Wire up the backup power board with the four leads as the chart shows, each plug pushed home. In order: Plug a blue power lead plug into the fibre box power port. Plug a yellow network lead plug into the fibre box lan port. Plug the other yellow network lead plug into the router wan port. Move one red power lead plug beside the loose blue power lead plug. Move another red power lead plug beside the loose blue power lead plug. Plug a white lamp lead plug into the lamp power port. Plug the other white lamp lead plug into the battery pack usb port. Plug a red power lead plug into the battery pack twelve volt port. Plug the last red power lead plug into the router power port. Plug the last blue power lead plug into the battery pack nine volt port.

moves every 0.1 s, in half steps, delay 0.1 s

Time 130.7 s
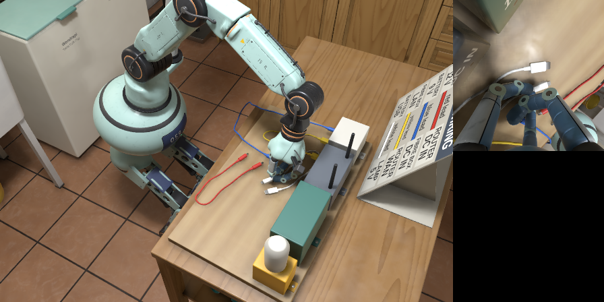C549 R521735424477595481408485536008t500500637i482490596m490511637e477640490

R437452494506486501500
R425456493511472501500
R423464493517456502500
R423472487521448501500
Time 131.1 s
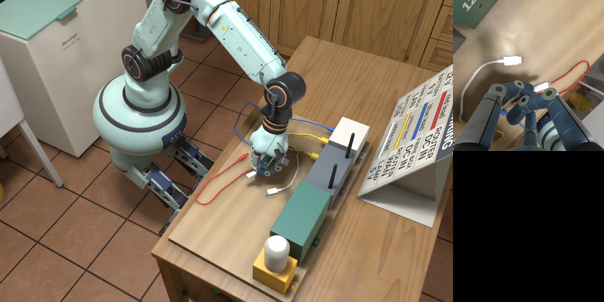C549 R509725423479596482404484525008t500501637i482490596m490511637e468633494

R425478483520444499500
R426482477516442498500
R425486473515442496500
R425490467512442496500
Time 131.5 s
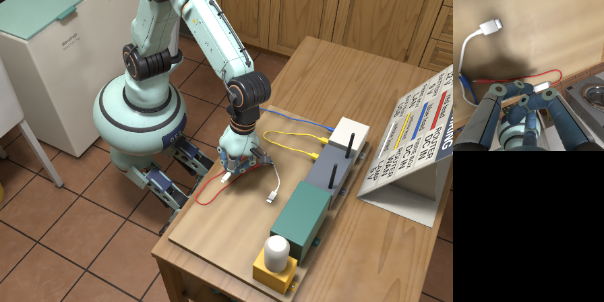C549 R490720419487599489404485476008t500501637i482490596m490511637e458627497

R430496461511442494500
R439500452508440494500
R444504442505440493500
R457508437502440493500
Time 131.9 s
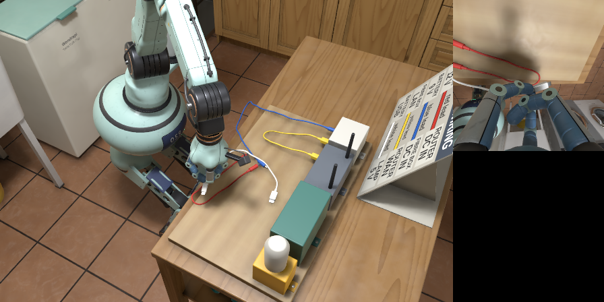C549 R476719409497600492423492436008t500501637i482490596m490511637e454628492

R472512430501440492500
R490516426498440491500
R506520427495440491500
R522520431493442491500
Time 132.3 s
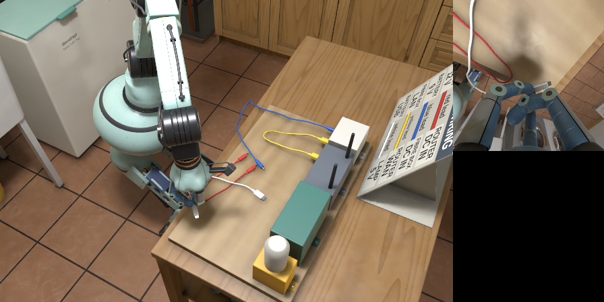C549 R471722394506600493458496409008t500501637i482490596m490511637e453635479

R534520437491442492500
R544520442488442492500
R552518446485440491500
R560518450485450491500
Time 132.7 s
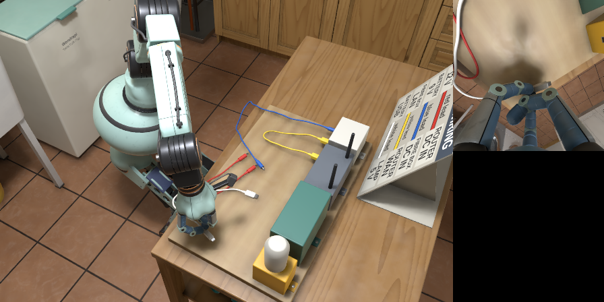C549 R478726382514599492495492400008t500501637i482490595m490511637e454642470

R569516452488464494500
R564514462492480496500
R549510471496492498500
R530504484
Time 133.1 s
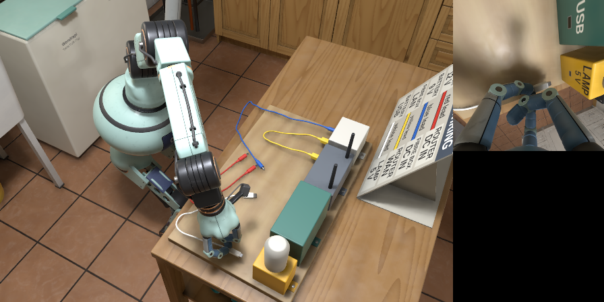C549 R491729371521597489523484404008t500501637i482490595m490511637e458652461

R512502493
hold
hold
hold
